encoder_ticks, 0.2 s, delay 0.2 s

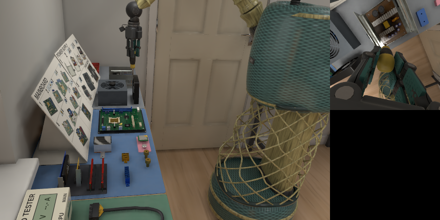R joints 139 8 10 93 -16 -47 56, 806 -208 203, 0 1 -100, -68 -74 0, 29. Torso joints 581. Base. Camera 807 1333 638, -12 -88 -45, -99 10 7
3627,2139,2157,3111,1862,1508,2685,29,581,0,0,2048

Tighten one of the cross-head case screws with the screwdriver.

3631,2022,2041,3107,2077,1522,3130,1,580,0,0,2048
